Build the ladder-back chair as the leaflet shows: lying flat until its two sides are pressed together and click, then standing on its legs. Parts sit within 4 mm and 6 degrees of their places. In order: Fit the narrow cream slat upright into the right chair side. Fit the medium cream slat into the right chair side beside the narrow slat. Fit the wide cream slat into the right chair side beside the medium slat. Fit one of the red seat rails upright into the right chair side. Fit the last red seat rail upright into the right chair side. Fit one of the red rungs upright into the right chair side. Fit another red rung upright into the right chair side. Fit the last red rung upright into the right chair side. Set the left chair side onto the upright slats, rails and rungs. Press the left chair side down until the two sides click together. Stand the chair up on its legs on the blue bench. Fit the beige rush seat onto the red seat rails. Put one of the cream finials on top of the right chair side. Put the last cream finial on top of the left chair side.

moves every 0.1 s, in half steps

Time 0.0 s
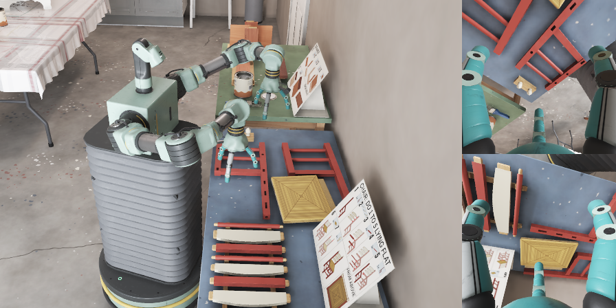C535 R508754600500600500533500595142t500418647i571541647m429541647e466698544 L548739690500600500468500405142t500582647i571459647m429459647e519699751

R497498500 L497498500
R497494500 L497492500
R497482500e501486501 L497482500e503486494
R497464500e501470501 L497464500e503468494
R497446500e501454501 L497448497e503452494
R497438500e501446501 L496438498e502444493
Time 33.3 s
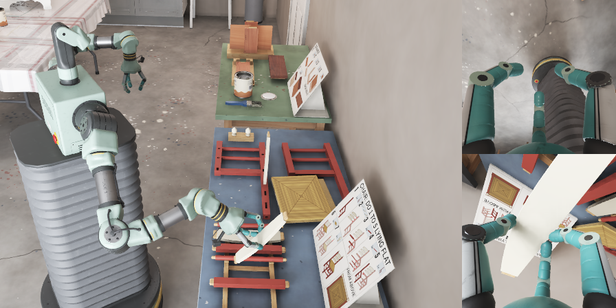C535 R528772530582557497503501600042t500456647i510519640m490520640e417752504 L388753763500600500600500502053t500534647i530483646m470483646e318699758

R507476620500500453500
R505486636500500462500e503610616
R505494647499500467500
R505498650499500470500
R503500651499500470500
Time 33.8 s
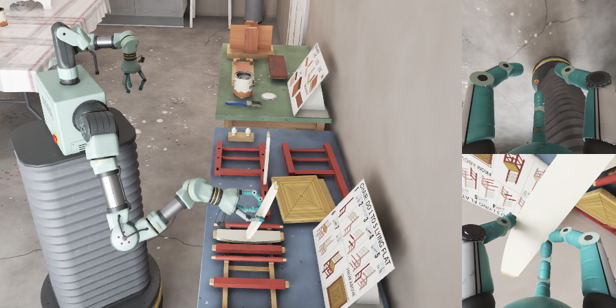C535 R530770560594533497504501600042t500456647i510519640m490520640e417774529 L388753763500600500600500502053t500534647i530483646m470483646e318699758

R503500651499500470500
R505500650501500472500
R505500650501500472500
R505500650501500472500
R506502649498500472500
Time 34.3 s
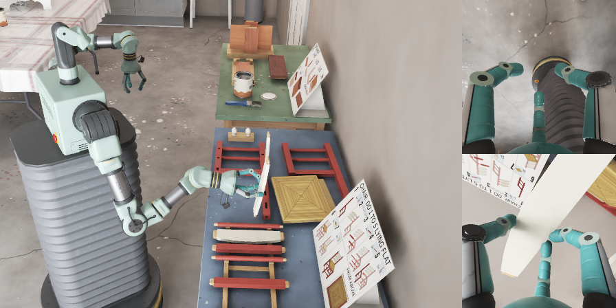C535 R533770594599512496504500600042t500456647i510519640m490520640e417787561 L388753763500600500600500502053t500534647i530483646m470483646e318699758

R509504643498500474500
R513506636499502479500
R521508624499504487500e517488622
R528512611500508494500e534478603
R533514601501510499500e557470578
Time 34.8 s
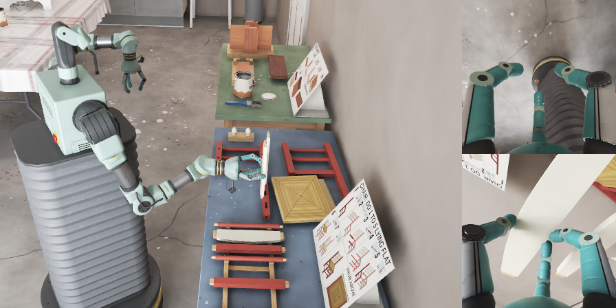C535 R538772623600500493507500600042t500456647i510519640m490520640e419786589 L388753763500600500600500502053t500534647i530483646m470483646e318699758

R533514590e565468557
R523508559500506500500e550476532
hold
hold
hold
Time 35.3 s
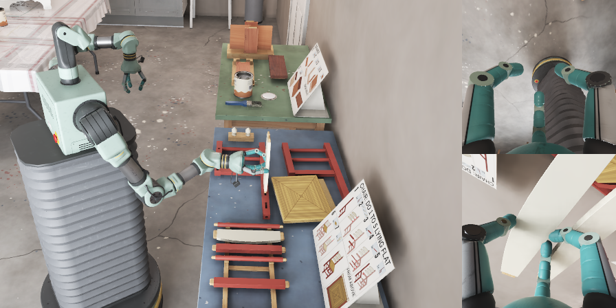C535 R541774633599500489511500599042t500456647i510519640m490520640e428782596 L388753763500600500600500502053t500534647i530483646m470483646e318699758

hold
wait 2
R502498496
R502500493
hold
hold
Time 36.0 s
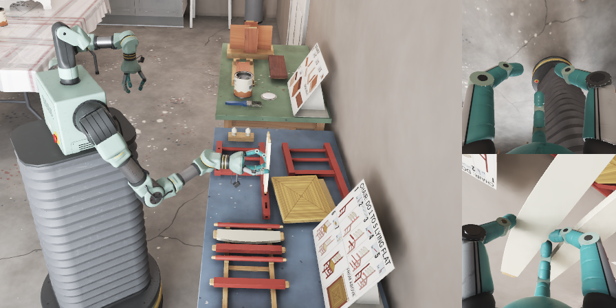C535 R542774632599500489511500599042t500456647i510519640m490520640e428782596 L388753763500600500600500502053t500534647i530483646m470483646e318699758

Ri487479489m512478489
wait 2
R500498497
R500500497503498500500
R503502497
R503504497503496500500
R501506499
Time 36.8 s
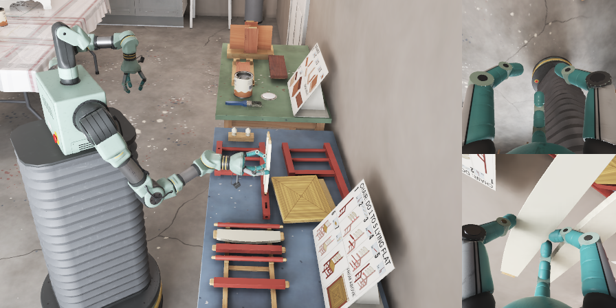C535 R542775632600500490510499600042t500456647i510519640m490519640e428782595 L388753763500600500600500502053t500534647i530483646m470483646e318699758

R500508497
R499510499
R497510497
R499510499
R499510499
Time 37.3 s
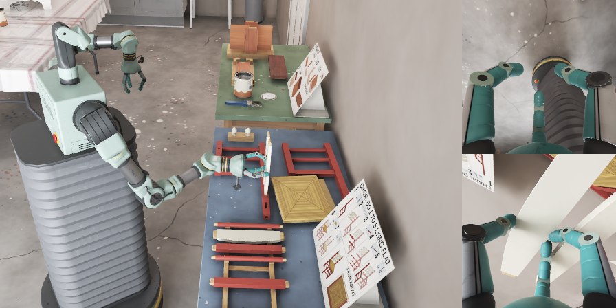C535 R542778632600500491509499600042t500456647i510519640m490519640e428783594 L388753763500600500600500502053t500534647i530483646m470483646e318699758

R500510497
R500508497
R500508497
hold
hold
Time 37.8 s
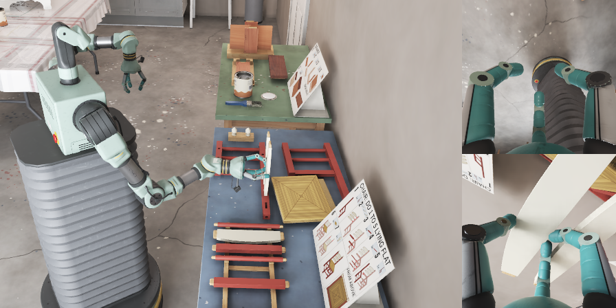C535 R542780632600500491509499600042t500456647i510519640m490519640e428783594 L387753763500600500600500502053t500534647i530483646m470483646e318699758

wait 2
Rt500522495i492489495m508488495
Rt500502500i499499500m501499500
Rt500499500i501501500m499501500
Rt500497500i503501500m497501500
R497500497t500497500i504501500m496501500
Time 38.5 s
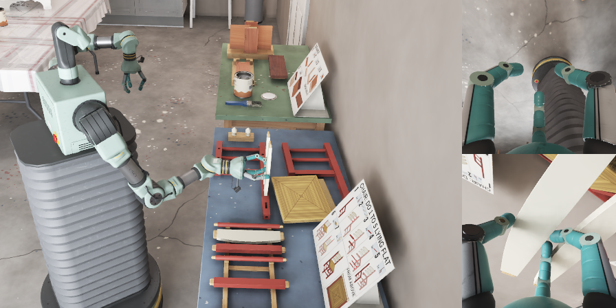C535 R542780632600500491509499600047t500453647i511521640m489521641e428783594 L388753763500600500600500502053t500534647i530483646m470483646e318699758

Rt500494500i513504503m488503503
Rt500490500i525506505m475506505
Rt500493500i525504505m475504505
Rt500499500i519501503m481502503
Rt500505500m490500501
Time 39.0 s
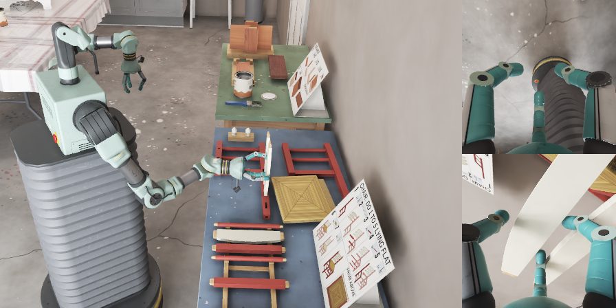C535 R542780632600500491509499600082t500445647i538525646m461525646e428783594 L388753763500600500600500502053t500534647i530483646m470483646e318699758

R487496498t500507500i505499501m495499500
R465496501
R444498496501500504500t500497500i506503500m494502500e465516484
R437498486501500510500e463518472
R449500463501500524500i505502500e465516469
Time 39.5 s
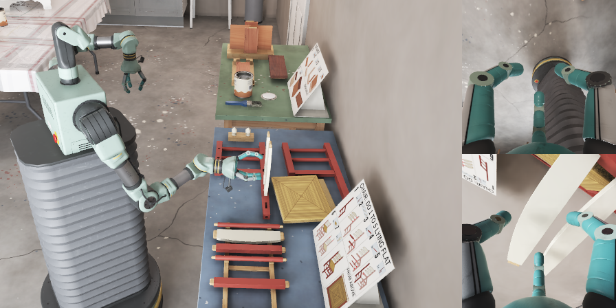C535 R533780631600504491509499600090t500447647i545527646m454526647e422785591 L387753763500600500600500502053t500534647i530483646m470483646e318699758

R468504437502500542500e474512475
R484508416504500557500e489506480
R491508406503498564500
R491508406503496567500
R491506406504496568500
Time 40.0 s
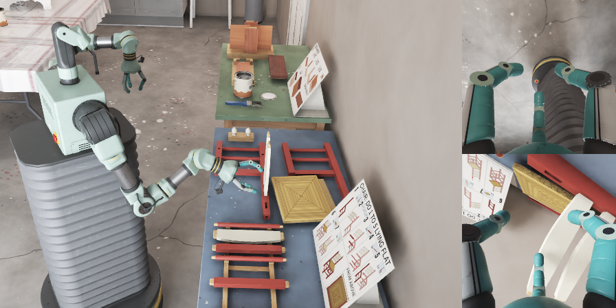C535 R529783613589546492508500600092t500446647i547527647m453527647e420787587 L388753763500600500600500502053t500534647i530483646m470483646e318699758

R491508406504496568500
R494510406504496568500
R495510405502496569500
R494510404502498569500
R494510404502498569500
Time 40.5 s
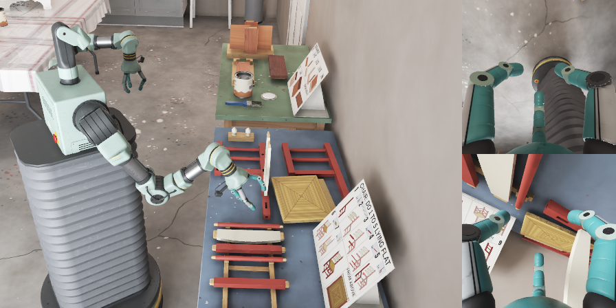C535 R526787592555584497506500600092t500446647i547527647m453527647e435779595 L388753763500600500600500502053t500534647i530483646m470483646e318699758

R494512404502498569500
R494512404502498569500
R494512404502498569500
R494518415503498561500
R495532436502498545500
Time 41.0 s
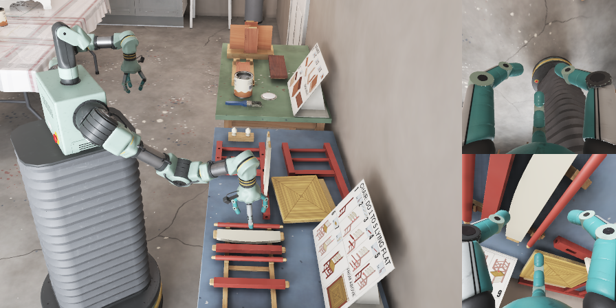C535 R524791573508600501504499600092t500446647i547527647m453527647e459761599 L388753763500600500600500502053t500534647i530483646m470483646e317699758

R494538462501500527500
R496526482500500511500
hold
hold
R499498499
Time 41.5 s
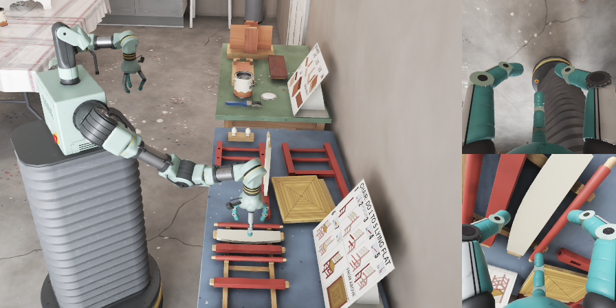C535 R523796570500600501503499600092t500446647i547527647m453527647e462759595 L387753763500600500600500502053t500534647i530483646m470483646e317699758

hold
R499512499
R497536497
R497556497499500499500
R497556497
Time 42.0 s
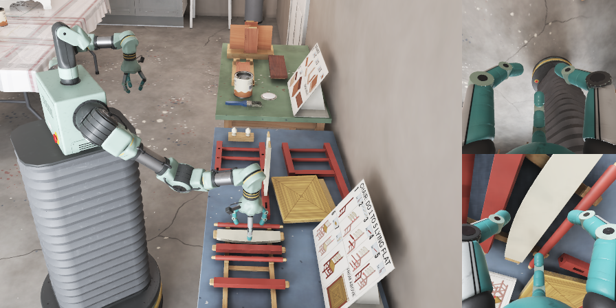C535 R523802570500600500504500600092t500446647i547527647m453527647e460762592 L388753763500600500600500502053t500534647i530483646m470483646e317699758

R499546499
R499538499
R499528499
R499518499
hold
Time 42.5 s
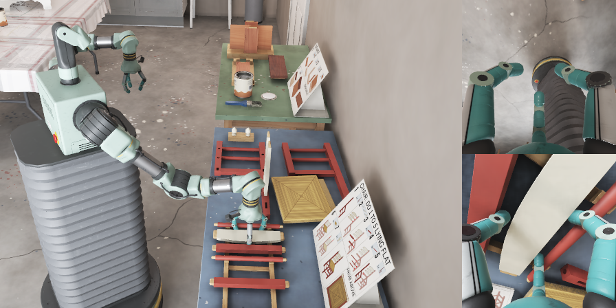C535 R523810570501600500503500600092t500446647i547527647m453527647e457766587 L388753763500600500600500502053t500534647i530483646m470483646e317699758

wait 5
R497496500
Rt500499499
hold
hold
Rt500504500i497499500m503498500
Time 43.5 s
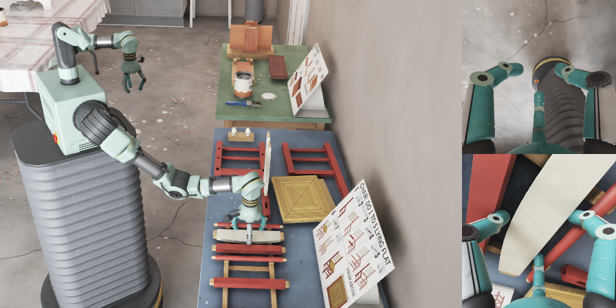C535 R523809570501600500504500600093t500445646i547527647m453527647e456766588 L388753763500600500600500502053t500534647i530483646m470483646e317699758

Rt500512501i490494500m510494500
Rt500513501i490494500m511494500
Rt500499500i490494500m510495500
Rt500511498i489492498m511492498
Rt500525494i475483492m524483492
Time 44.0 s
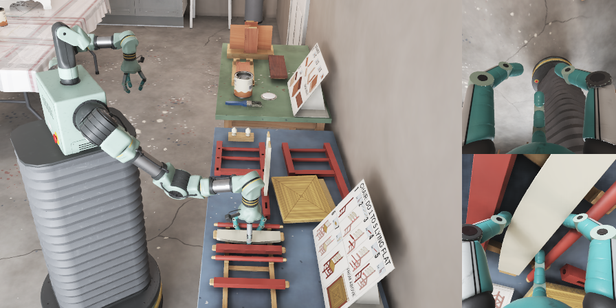C535 R523809570501600500503500600076t500449647i537523647m464523647e456766588 L388753763500600500600500502053t500534647i530483646m470483646e317699758

Rt500538489i467478485m532477485
Ri473478487m527477487
Rt500540488i474477485m527477485
Rt500539489i485479491m516479491
Rt500536491i495481496m506480495
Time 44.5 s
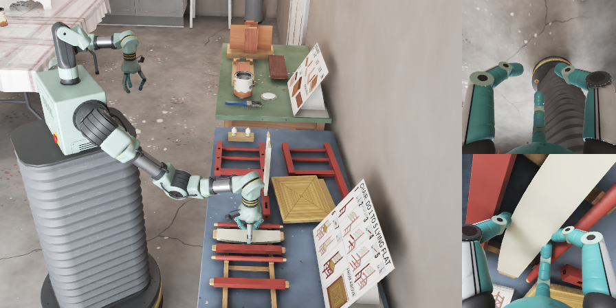C535 R523810570501600500503500600049t500450646i511521640m489521640e456766588 L388753763500600500600500502053t500534647i530483646m470483646e317699758

Rt500532493i499485498m501484498
Rt500525496i505489501m495488501
Rt500519498i511492503m489492503e500502486
Rt500516498i513493503m487493503e498506469
Rt500514499i514494503m486494503e497510453
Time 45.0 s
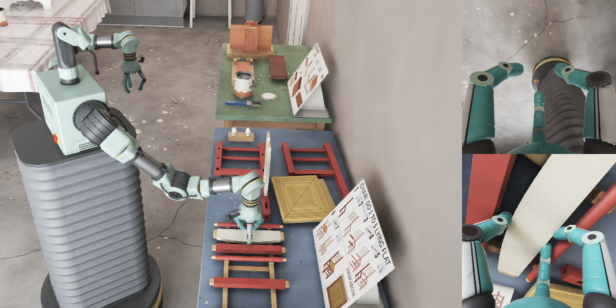C535 R523809570501600500504500600056t500450647i518523643m482523644e456767586 L388753763500600500600500502053t500534647i530483646m470483646e317699758

Ri504492500m495492500e497508445
Rt500519498i492489496m508489496e499508441
Rt500527495i481484490m519484490e499504438
Rt500534491i475482485m525482485e500500434
Ri479483488m521483488e502494432
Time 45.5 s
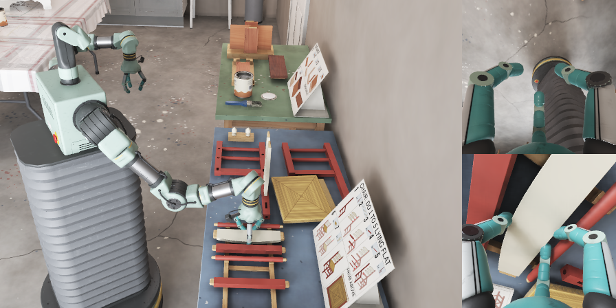C535 R523810570501600500503500600051t500451647i514522641m487522641e455768573 L388753763500600500600500502053t500534647i530483646m470483646e317699758

Rt500531492i496483497m504483496e503490428
Rt500526494i508486502m492486502e508486427
R499496499t500520497i514490505m485489505e509480425
Rt500516498i517492505m483492505e510474427
Rt500513498i516494504m484494504e513466430
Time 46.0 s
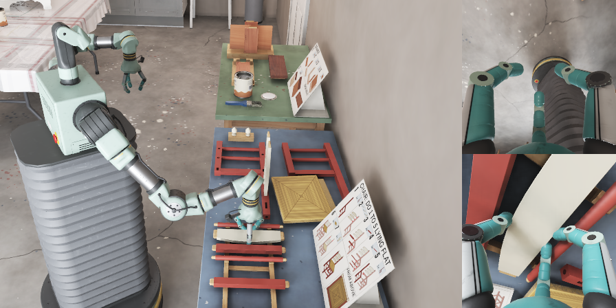C535 R523809570501600500503500600055t500451647i518523643m483523643e455765557 L388753763500600500600500502053t500534647i530483646m470483646e317699758

R499482499t500520497i502489499m499489499e517460431
R497452497t500530493i483481490m517481490e520458445
R499426499502500496500t500540487i475476484m525476484
R500412503502498487500i477476485m523476485
R503418509501498475500i485478490m515477489
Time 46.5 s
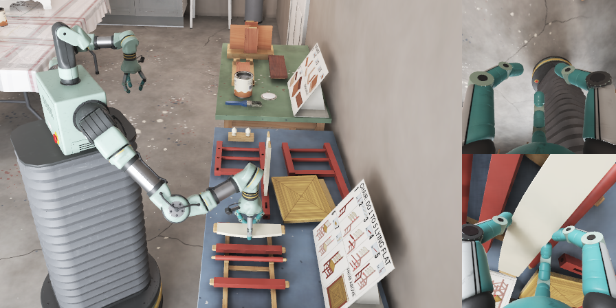C535 R523800570504600500503500600049t500451647i511522640m489522640e458758544 L388753763500600500600500502053t500534647i530483646m470483646e318698758

R504426513500500459500i489479491m511478491
R507436516500500448500e462530483
R507440519500500439500
R508442520500500436500
R508444520499500435500
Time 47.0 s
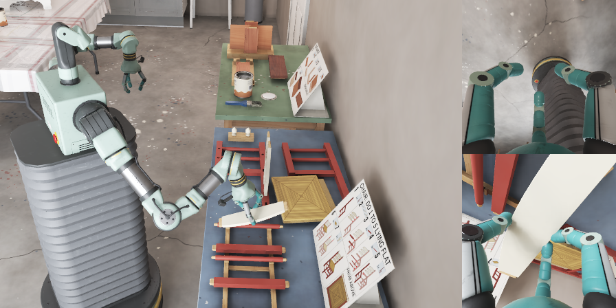C535 R526785574541591499503500600049t500451647i511522640m489522640e449763540 L388753763500600500600500502053t500534647i530483646m470483646e318699758

R509444519499500435500
R508446520499500435500
R509448521499500435500e446534496
R509456524499500435500e442538503
R509466530499500435500
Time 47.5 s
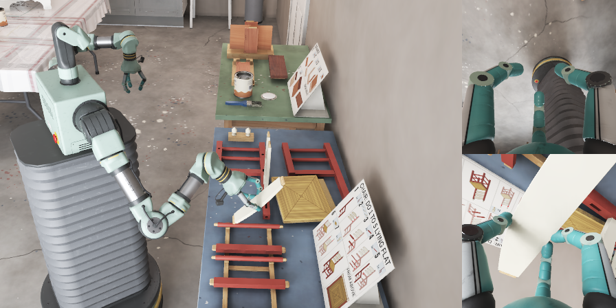C535 R530774579579561498503500600049t500451647i511522640m489522640e438770538 L388753763500600500600500502053t500534647i530483646m470483646e318698758

R509476536499500432500
R509484541499500432500
R509494547500500434500
R510502554500500439500
R514506564498502449500
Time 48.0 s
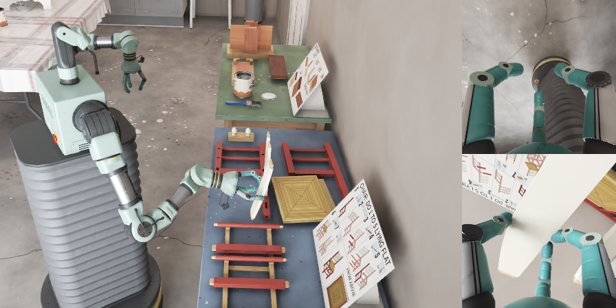C535 R533770588599517497504499600049t500451647i511522640m489522640e426778542 L388753763500600500600500502053t500534647i530483646m470483646e318698758

R521508574498504463500
R528510584499506479500
R533512590500508492500
R534512594500510497500e538504613
R529510580501508499500
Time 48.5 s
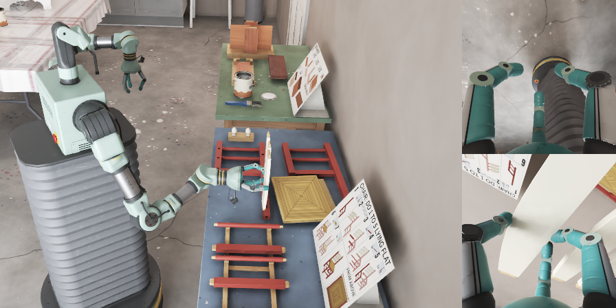C535 R540773606600500492508500600049t500451647i511522640m489522640e429783564 L388753763500600500600500502053t500534647i530483646m470483646e318698758

R519504549
R507500516500502500500
hold
hold
hold
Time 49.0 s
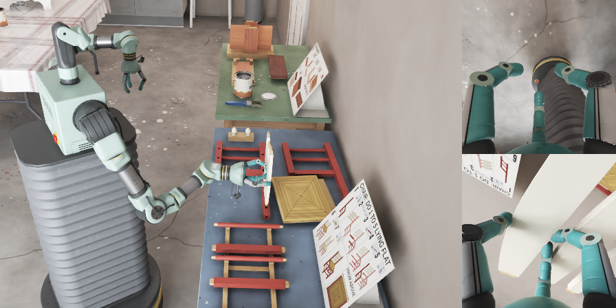C535 R542773613599500489511500599049t500451647i511522640m489522640e432783571 L388753763500600500600500502053t500534647i530483646m470483646e317699758

hold
hold
R500500497
R500506497500500497500
R499510496
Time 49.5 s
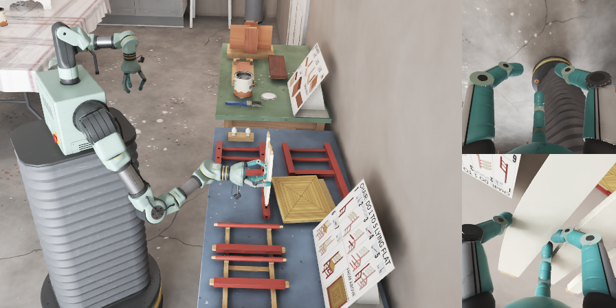C535 R542774613599499490510500599049t500451647i511522640m489522640e432783571 L388753763500600500600500502053t500534647i530483646m470483646e318699758

R499512496
R499510496501500499500
R500510497
R499510499
R499510499
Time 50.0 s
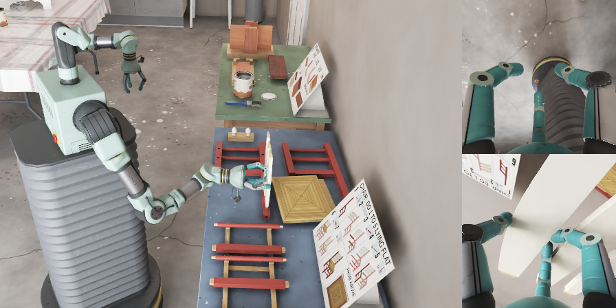C535 R542777613599498489511499599049t500451647i511522640m489522640e431783571 L388753763500600500600500502053t500534647i530483646m470483646e318699758

R499510499
R500510497
R500510497
R500510497
hold
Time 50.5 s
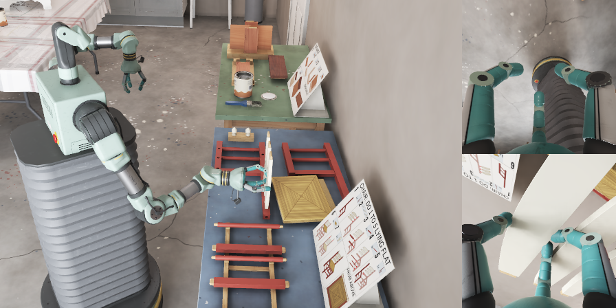C535 R542780613599498489510499599049t500451647i511522640m489522640e431783572 L388753763500600500600500502053t500534647i530483646m470483646e318699758

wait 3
Rt500523495i493489495m507488495
Rt500502500i499499500m501499500
Rt500499500i501500500m499500500
Rt500498500i503501500m498501500
Rt500497500i504501500m497501500
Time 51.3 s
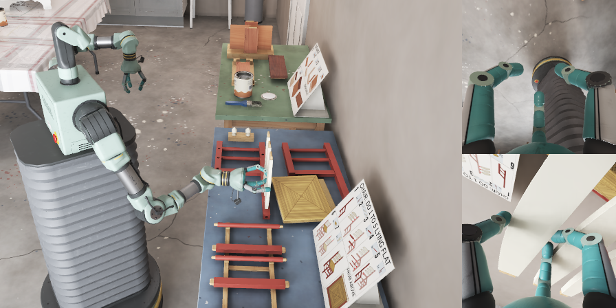C535 R542780613599498490510499599053t500448647i511523640m488523641e431783572 L388753763500600500600500502053t500534647i530483646m470483646e318699758

Rt500494500i513504503m488504503
Rt500487500i532508506m470510505
Rt500491500i528506506m471506505
Rt500498500i521502503m478502503
Rt500505500i509499501m489498501
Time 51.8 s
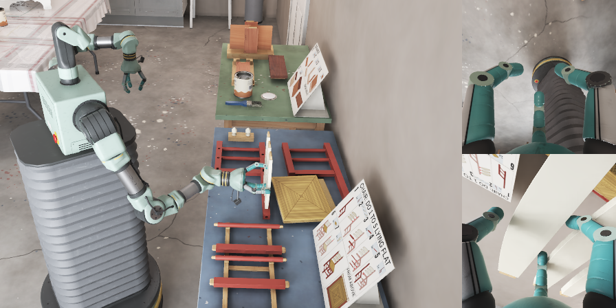C535 R542780613599498489511499599094t500437647i542529646m459530646e431783572 L388753763500600500600500502053t500534647i530483646m470483646e318699758

R487498498t500507499i505498500m495498500
R462498500t500507500
R442500494500500503500t500509500i494495500m506495500
R435500479501500510500t500512500i490493500m510493500
R449502449502500523500t500511500i490494500m510493500
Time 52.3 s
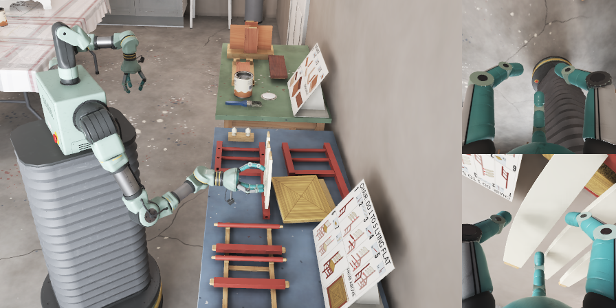C535 R534780612599501490510499599081t500450647i541524647m459524647e425786570 L388753763500600500600500502053t500534647i530483646m470483646e318699758

R467504413502500540500t500511500i490494500m510494500
R483504384502498551500t500512500i490494500m510494500
R491504368503496558500t500512500i496497500m504497500
R492506364503496561500t500506500i495497500m505497500
R492506361504496565500t500503499i496498499m504498499
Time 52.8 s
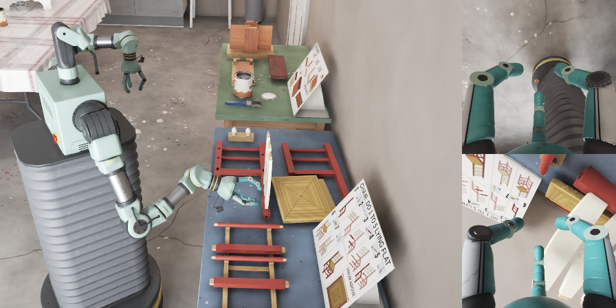C535 R529783588593536491509501600052t500467647i530517647m470517647e421784553 L388753763500600500600500502053t500534647i530483646m470483646e318699758

R491508357504498568500t500510496i485492495m515492495
R491508354504498568500t500504499i496498499m504498499e550444414
R491508354504496568500t500499501i502501501m498501501e557434412
R492508353505496569500e562424414
R494508351505496569500e564418422
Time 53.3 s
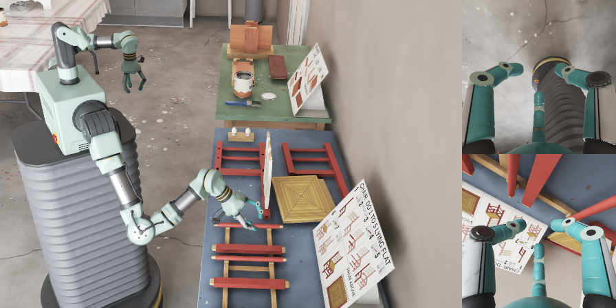C535 R526786556564577494507502600044t500470646i526515646m474515646e431772533 L388753763500600500600500502053t500534647i530483646m470483646e318699758

R494508351504498571500e567408428
R494508351502498569500e570400437
R492508358504498565500e572398451
R495508367504498562500e573402469
R494518390504498551500e567424492
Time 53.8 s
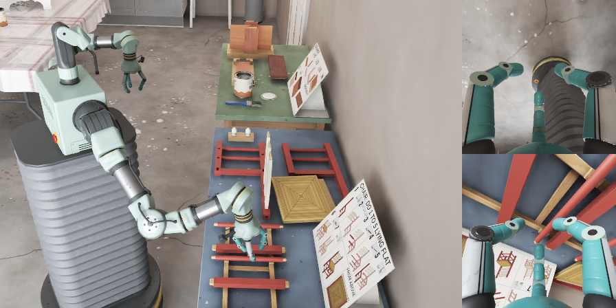C535 R523790524518598499504501600046t500469647i527516646m473516646e445751520 L388753763500600500600500502053t500534647i530483646m470483646e318698758

R494532418502500537500e554454510
R493538452501500521500
R493524479498500510500
hold
R497500500
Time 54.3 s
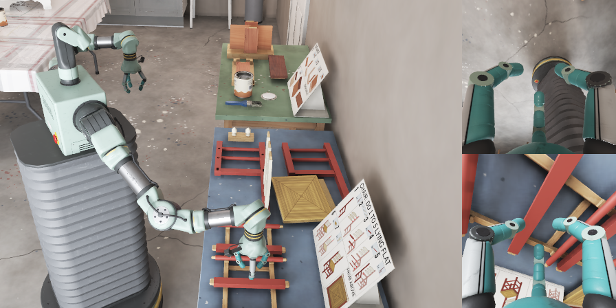C535 R522795513500600500503500600046t500469647i527516646m473516646e452745521 L388753763500600500600500502053t500534647i530483646m470483646e318699758

hold
hold
R497524497
R494548494
R493558493
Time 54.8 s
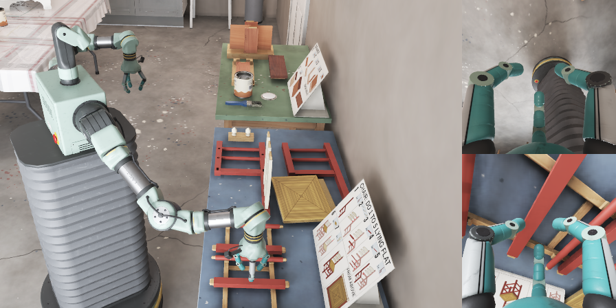C535 R522799513500600500503500600046t500469647i527516646m473516646e452746522 L388753763500600500600500502053t500534647i530483646m470483646e318699758

R496548496
R497538497
R497534500
R499520499
R499508499
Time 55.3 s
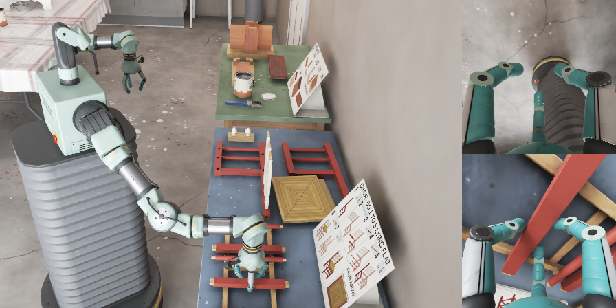C535 R521809512500600500503500600046t500469647i527516646m473516646e452749524 L388753763500600500600500502053t500534647i530483646m470483646e318699758

hold
R497498500
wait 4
R497496503
hold
hold
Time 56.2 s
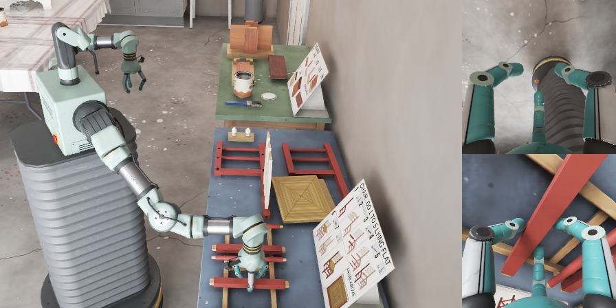C535 R521809513500600500503500600046t500469647i527516646m473516646e452749524 L388753763500600500600500502053t500534647i530483646m470483646e318699758

hold
Rt500504500i497498500m503498500
Rt500512500i490494500m510494500
Rt500512500
Rt500501500m505497500
Rt500511494i488491493m511491493
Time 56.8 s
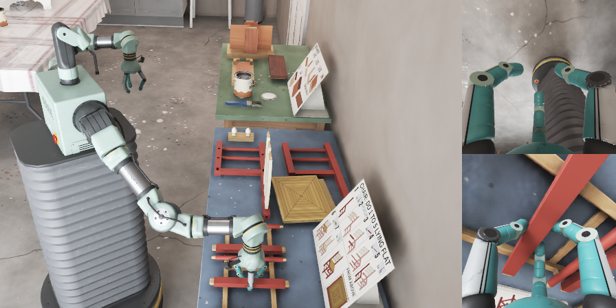C535 R521809513500600499503501600035t500473648i521514648m479514648e452749524 L388753763500600500600500502053t500534647i530483646m470483646e318699758

Rt500523487i476483483m524483483
Rt500533481i470479475m531479475
Rt500531482i476481480m525481480
Rt500534481i484480486m516480486
Rt500532483i482481484m518481484
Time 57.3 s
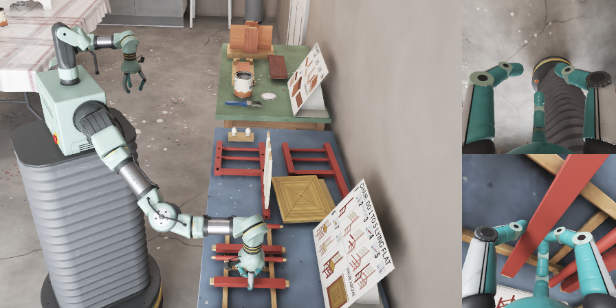C535 R521809513500600500503500600019t500474646i506512640m494512640e452749524 L388753763500600500600500502053t500534647i530483646m470483646e318699758

hold
hold
R497462500
R497428500500500497500
R497404511499500487500
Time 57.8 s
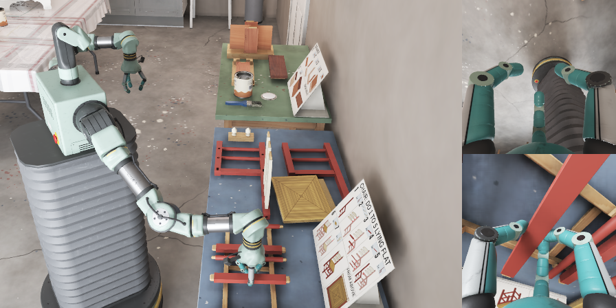C535 R521802513501600499503501600019t500475646i506512641m494512641e451748522 L388753763499600500600501502053t500534647i530483646m470483646e318699758

R491410525499500476500e460506466
R488424545501500460500e434534471
R484434559501500449500e420556482
R483442569500500439500e411574499
R481440573500500434500e410584519
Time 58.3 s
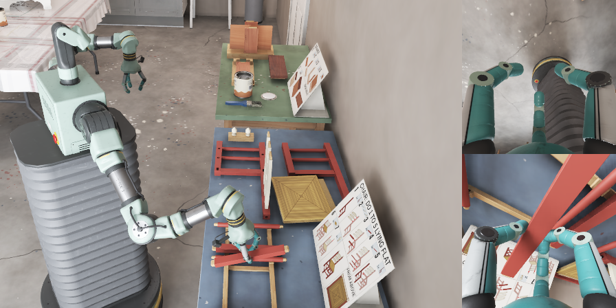C535 R520787524535594498503501600019t500475646i506512641m494512640e437755517 L388753763500600500600500502053t500534647i530483646m470483646e318699758

R483440575500500431500e411590540
R484440576499498429500e415590556
R485444577499498429500e418586570
R485446580500500431500e422582580
R488454592500500439500e433574592
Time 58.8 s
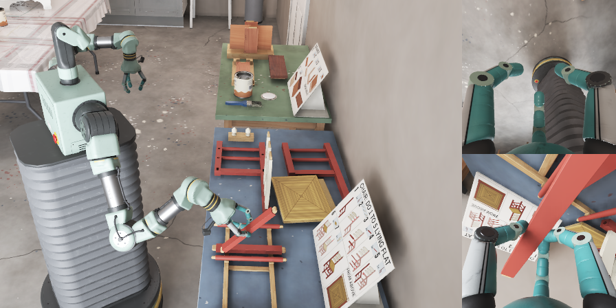C535 R519774541578563498503500600019t500475646i506512641m494512640e418774529 L388753763500600500600500502053t500534647i530483646m470483646e318699758

R493464606499500446500e448566605
R498476626500500456500e466558621
R502488642499500465500e475550631
R505496653501500472500e484542637
R506498657499500473500e484532637
